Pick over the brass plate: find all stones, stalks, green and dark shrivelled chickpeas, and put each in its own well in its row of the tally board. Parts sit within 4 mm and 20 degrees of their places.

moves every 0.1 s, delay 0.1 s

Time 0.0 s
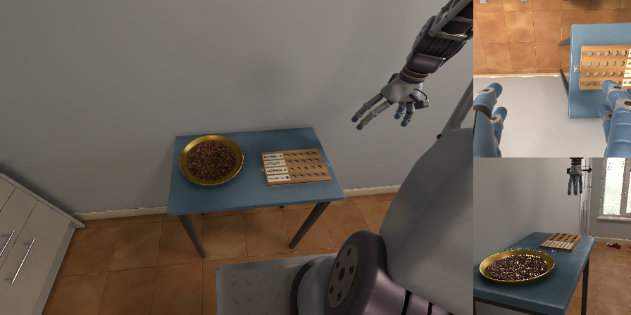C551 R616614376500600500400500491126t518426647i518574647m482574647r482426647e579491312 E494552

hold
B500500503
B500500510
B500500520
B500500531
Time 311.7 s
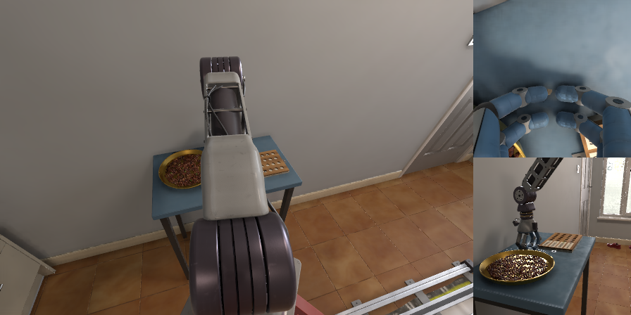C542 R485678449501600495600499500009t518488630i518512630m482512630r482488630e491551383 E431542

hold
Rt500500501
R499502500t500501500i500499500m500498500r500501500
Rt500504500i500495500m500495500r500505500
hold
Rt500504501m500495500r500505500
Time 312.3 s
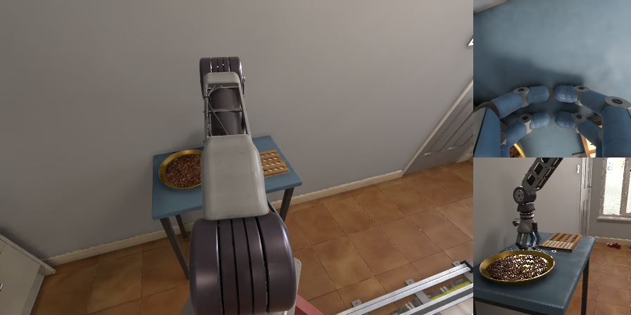C542 R485678449501600495600499500006t518489630i518511630m482510631r482489630e491551383 E431542

Rt500503501i500496501m500495500r500505500
Rt500500499i500498499m500498499r500502499
Ri500497498
Rm500499498r500501498
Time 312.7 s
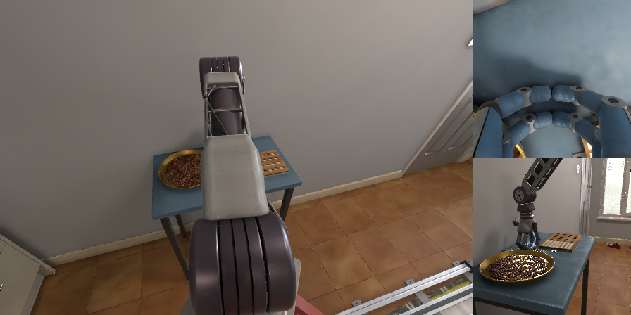C542 R485678449501600495600499500001t518491630i518508631m482506631r482493631e491551383 E431542

Ri500498499
hold
hold
Rt500502500i500498499m500498499r500502499
hold
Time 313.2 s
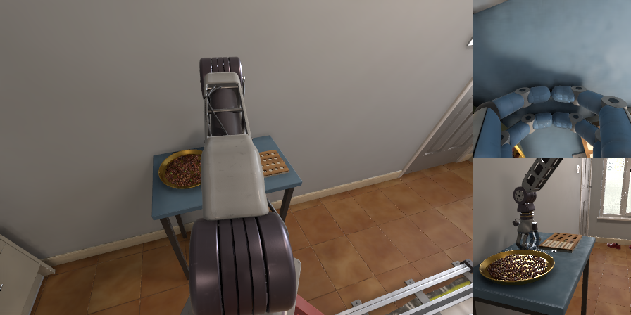C542 R485678449501600495600499500001t518491629i518508630m482507630r482493630e491551383 E431542

Ri500497499
R499500499t500501500
R499499499
R500497500
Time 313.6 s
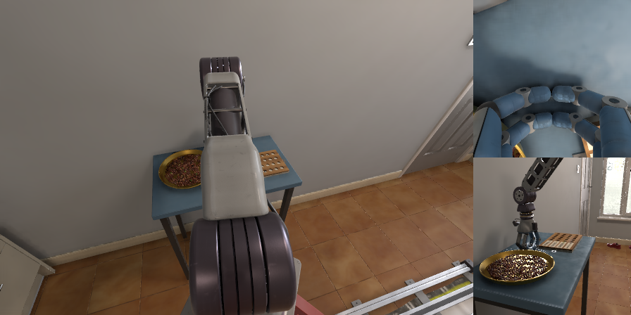C542 R485678449501600495600499500001t518491630i518508630m482506630r482493630e491551383 E431542

R500495501t500502499m500497499r500503499
R500495500
hold
hold
